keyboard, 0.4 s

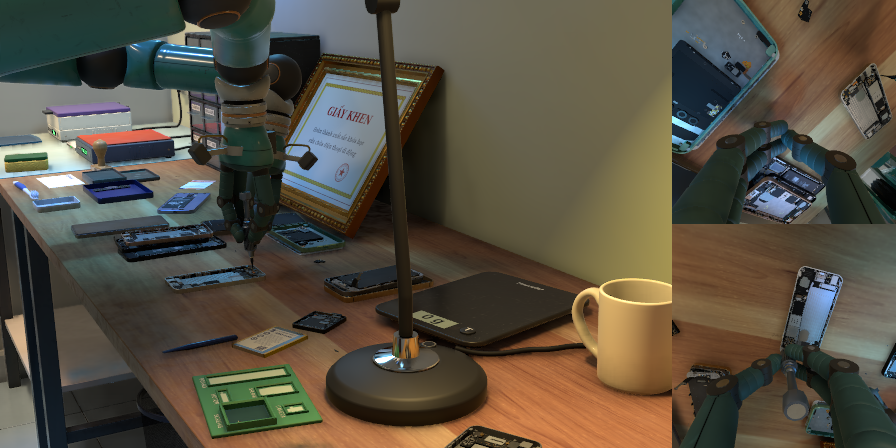R -125 318 1226, 0 100 0, -65 0 76, 3, tips 0 -10 145, 12 9 146, -12 13 146. L -137 354 1380, -20 95 -23, -34 -29 -90, 0, tips 0 6 145, 12 -4 146, -12 -3 146. Base. Camera 391, -1 25 97, 100 2 0

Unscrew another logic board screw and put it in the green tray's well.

R> a2 w2 e43 x3
